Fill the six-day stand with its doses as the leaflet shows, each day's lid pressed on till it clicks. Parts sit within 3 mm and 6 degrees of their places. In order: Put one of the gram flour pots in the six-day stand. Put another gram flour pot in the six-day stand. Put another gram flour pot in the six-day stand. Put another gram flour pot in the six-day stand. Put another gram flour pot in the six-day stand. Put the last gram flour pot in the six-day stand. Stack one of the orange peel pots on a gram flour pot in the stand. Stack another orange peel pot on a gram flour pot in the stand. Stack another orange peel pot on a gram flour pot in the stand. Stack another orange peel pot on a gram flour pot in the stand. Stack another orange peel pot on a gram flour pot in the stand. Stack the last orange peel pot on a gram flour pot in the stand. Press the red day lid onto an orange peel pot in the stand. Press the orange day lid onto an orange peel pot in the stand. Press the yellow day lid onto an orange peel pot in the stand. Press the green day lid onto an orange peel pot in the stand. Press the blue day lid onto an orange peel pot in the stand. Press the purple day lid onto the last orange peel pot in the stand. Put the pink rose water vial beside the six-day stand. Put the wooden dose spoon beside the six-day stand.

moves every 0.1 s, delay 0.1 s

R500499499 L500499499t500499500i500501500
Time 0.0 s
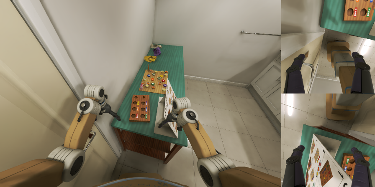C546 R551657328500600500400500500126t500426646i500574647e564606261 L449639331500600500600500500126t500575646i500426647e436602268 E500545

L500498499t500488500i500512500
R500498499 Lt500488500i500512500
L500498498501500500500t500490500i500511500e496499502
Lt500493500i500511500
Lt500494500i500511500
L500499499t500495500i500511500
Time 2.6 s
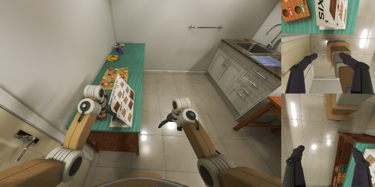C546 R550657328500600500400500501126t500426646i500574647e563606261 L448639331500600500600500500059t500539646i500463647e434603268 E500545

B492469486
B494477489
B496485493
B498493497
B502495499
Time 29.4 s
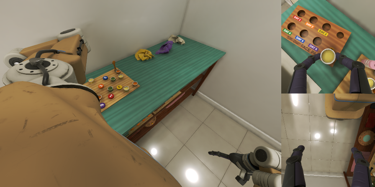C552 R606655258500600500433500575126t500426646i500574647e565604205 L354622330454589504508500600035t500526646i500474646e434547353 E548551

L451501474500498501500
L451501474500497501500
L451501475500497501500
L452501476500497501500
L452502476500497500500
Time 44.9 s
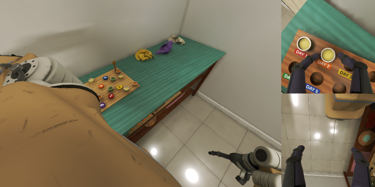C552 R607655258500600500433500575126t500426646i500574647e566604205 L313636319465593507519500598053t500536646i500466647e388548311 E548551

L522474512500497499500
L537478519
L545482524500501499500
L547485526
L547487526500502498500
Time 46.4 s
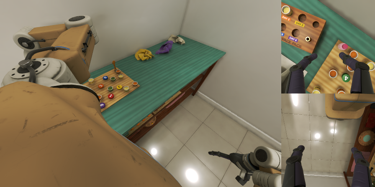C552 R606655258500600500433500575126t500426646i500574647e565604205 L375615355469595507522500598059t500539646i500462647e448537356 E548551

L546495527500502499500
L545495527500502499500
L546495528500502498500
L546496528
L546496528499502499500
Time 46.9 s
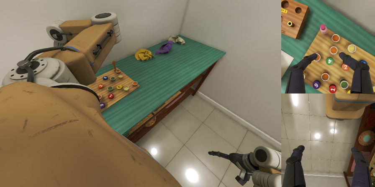C552 R606655258500600500433500575126t500426646i500574647e565604205 L400612370470595508525499597059t500539646i500462647e471535355 E548551

L545496528499502499500
L544497528500502499500
L546497529
L546497529500502498500
L545497528500502498500
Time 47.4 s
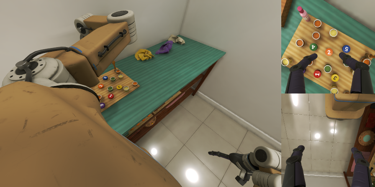C552 R606655258500600500433500575126t500426646i500574647e565604205 L424612386472596508528500596060t500539646i500462647e486532349 E548551

L545498529500502499500
L545498529501502499500
L544499529501502499500
L542504527500502499500
L538512524500502498500
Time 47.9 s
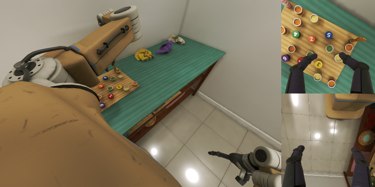C552 R606655258500600500433500575126t500426646i500574647e565604205 L448611402473596508531500595060t500539646i500462647e488530348 E548551

L525528515
L509542505
L501542500
L499535498
L500519498
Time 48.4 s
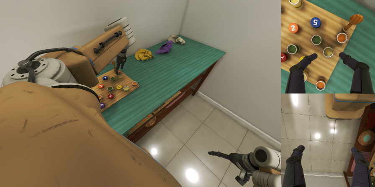C552 R606655258500600500433500575126t500426646i500574647e565604205 L459628410474596508532501595060t500539646i500462647e481540352 E548551

hold
L499499497
L499498497
L499499498t500495500i500505500
L499505498
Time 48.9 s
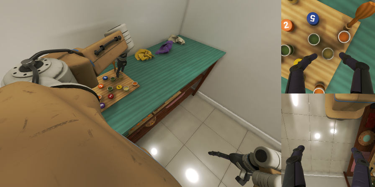C552 R606655258500600500433500575126t500426646i500574647e565604205 L460633410475596508533500595060t500539646i500462647e480544352 E548551

L499512497t500495500i500505500
L499514497t500495500i500505500
L499512497t500495500i500505500
L500507497t500495500i500505500
Lt500495500i500505500
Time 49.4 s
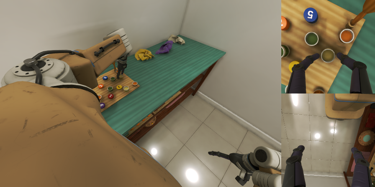C552 R606655258500600500433500575126t500426646i500574647e565604205 L459639410475596508533500595045t500531646i500469647e477548352 E548551

Lt500495500i500505500
Lt500495500i500505500
Lt500498499i500503499
Lt500495498i500509497
Lt500491497i500514496
Lt500490497i500515496
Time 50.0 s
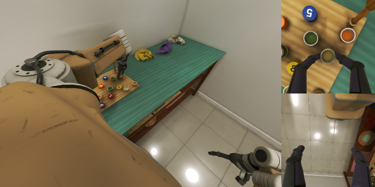C552 R606655258500600500433500575126t500426646i500574647e565604205 L459640410475596509533500595035t500526646i500474646e477549352 E548551

Lt500489497
hold
L499497497
L499497496
L499497496
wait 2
L500483498
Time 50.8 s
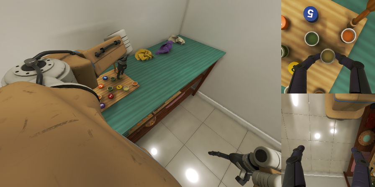C552 R606655258500600500433500575126t500426646i500574647e565604205 L459640409475596509533500595034t500525646i500474646e478548352 E548551

L500466498
L500452497
L499447496
L497446495
L492450492
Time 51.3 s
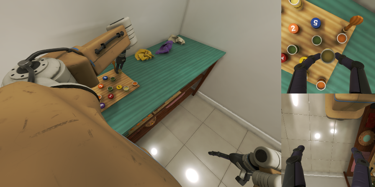C552 R606655258500600500433500575126t500426646i500574647e565604205 L459622409475596509533499594034t500525646i500474646e484536350 E548551

L478466482500498501500
L464483472500497501500
L457494468499497500500
L454498467499496500500
L454499468499496501500
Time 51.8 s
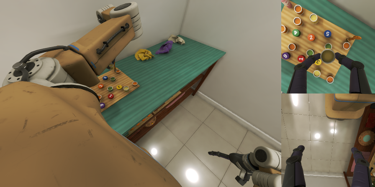C552 R606655258500600500433500575126t500426646i500574647e564604205 L446608400475596509530499595034t500525646i500474646e489528347 E548551

L455499468499497501500
L455499469500497500500
L455500470500496500500
L455500470500496501500e478499509
Re502499501 L455500471500497501500e474493509
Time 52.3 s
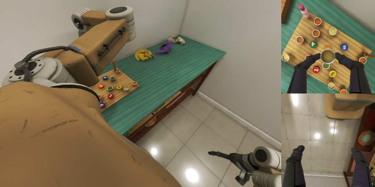C552 R606655258500600500433500575126t500426646i500574647e565604205 L421608384475597507524499597034t500525646i500474646e482531351 E548551

L455501471499497501500
L454502470499496500500
L454501472500496500500
L453502472500496501500
L453502472500497501500
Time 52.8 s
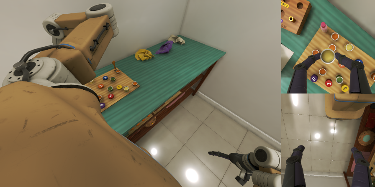C552 R606655258500600500433500575126t500426646i500574647e565604205 L396610369474597505517500599034t500525646i500474646e465530356 E548551

L454503473500497500500
L454504473500497500500
L454504474500497501500
L454506475501497501500
L453508475501496500500
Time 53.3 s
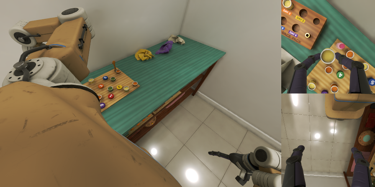C552 R606655258500600500433500575126t500426646i500574647e565604205 L371613355474596503511500599034t500525646i500474646e441533355 E548551

L452510475500496500500
L452510475500497501500
L454510477501497501500
L454510477501497501500
L453511477501497501500
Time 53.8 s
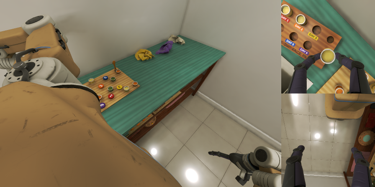C552 R607655258500600500433500575126t500426646i500574647e566604205 L346619343474597501505500600034t500525646i500474646e415536345 E548551

L455512479501497501500
L462513482501497501500
L471513486
L485508493
L495502498
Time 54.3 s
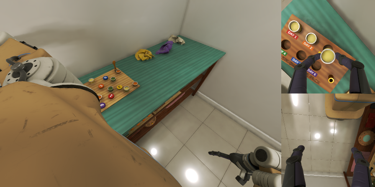C552 R607655258500600500433500575126t500426646i500574647e566604205 L325626333474596500500500600034t500525646i500474646e394542324 E548551

hold
hold
hold
hold
hold
L502499500
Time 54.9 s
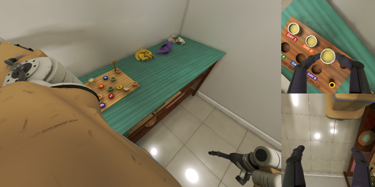C552 R607655258500600500433500575126t500426646i500574647e566604205 L323627333473596500500500600034t500525646i500474646e393543322 E548551

hold
hold
hold
L500507499
L500515499
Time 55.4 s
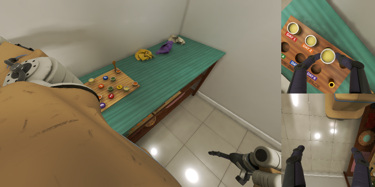C552 R607655258500600500433500575126t500426646i500574647e566604205 L324628333473596500500500600034t500525646i500474646e393543323 E548551

L500516499
L500513499500499500500
L500511499
L500510498500500500500
L501506498
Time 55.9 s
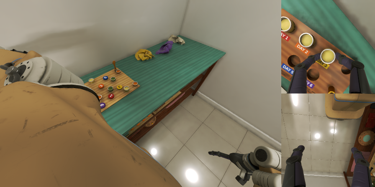C552 R607655258500600500433500575126t500426646i500574647e566604205 L323636333473596500499500600034t500525646i500474646e392548319 E548551

hold
hold
L501499499500501500500t500493498i500511497
L500499499500502500500t500498499i500504499
L500499499500503500500t500501500i500499500
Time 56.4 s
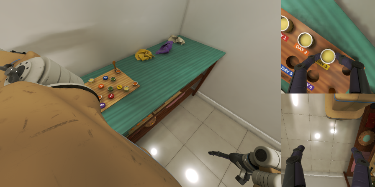C552 R607655258500600500433500575126t500426646i500574647e566604205 L323637333473596500501500600034t500525646i500474646e392549319 E548551

L501498498501503500500t500503500i500497500
L501496498501503500500t500505500i500495500
L500493499500502500500t500513500i500487500
L502484500500499500500t500511500i500490500
L506475503500497500500t500506500
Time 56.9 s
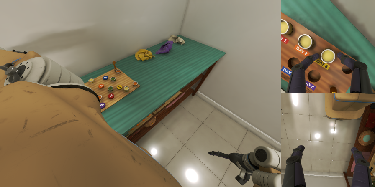C552 R607655258500600500433500575126t500426646i500574647e566604205 L323636334473596501505500600053t500535646i500466646e392548319 E548551

L517471513500501500500i500498500
L528474524500508500500
L535478531500513500500
L537481532499514500500
L539483532500515500500
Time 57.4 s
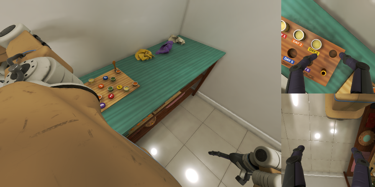C552 R607655258500600500433500575126t500426646i500574647e566604205 L336623345473596505516499599060t500539646i500462646e403539335 E548551

L538485531500514500500
L538486531500514499500
L538487532500514499500
L539491531500515500500
L540495532500515500500
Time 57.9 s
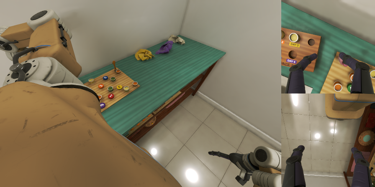C552 R607655258500600500433500575126t500426646i500574647e566604205 L356616363475596512542499591060t500539646i500462646e423533349 E548551

L541498532500515500500
L541500531500515500500
L541501531500515500500
L540504530500514500500
L539511528500514500500
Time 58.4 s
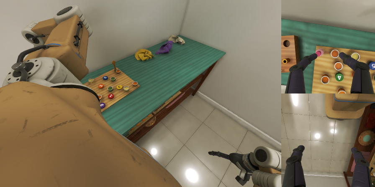C552 R606655258500600500433500575126t500426646i500574647e565604205 L378617380478596519565500576060t500539646i500462646e441531355 E548551

L538517527500514500500
L536522525501513500500
L535525524501512499500
L528524519500510499500
L521521513500507500500
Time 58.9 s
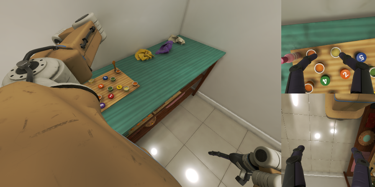C552 R606655258500600500433500575126t500426646i500574647e565604205 L398628395484596523581500558060t500539646i500462646e452537357 E548551

L510511505
L504503501501501500500
hold
hold
hold
hold
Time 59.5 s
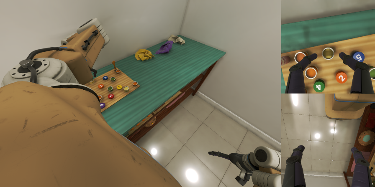C552 R606655258500600500433500575126t500426646i500574647e565604205 L402633397485596524584500554060t500539646i500462646e454541357 E548551

L499498498
L499497498
hold
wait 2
L500506499t500495500i500505500
L500513499
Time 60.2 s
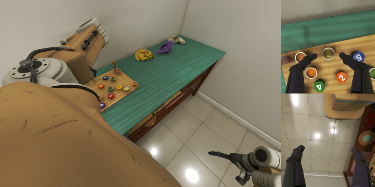C552 R606655258500600500433500575126t500426646i500574647e565604205 L401633397485596524584500554060t500539646i500462646e454541357 E548551

L500515500t500495500i500505500
L499512500t500495500i500505500
L500507498t500495500i500505500
Lt500495500i500505500
Lt500495500i500505500
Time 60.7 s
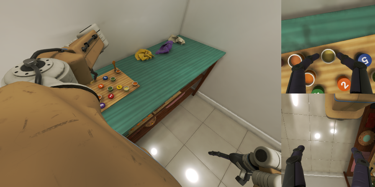C552 R606655258500600500433500575126t500426646i500574647e565604205 L401640398485596524584500554045t500531646i500469646e453545356 E548551

Lt500495500i500505500
Lt500495500i500505500
Lt500498499i500503499
Lt500495498i500509497
Lt500491497i500514496
L500496499t500490497i500514496
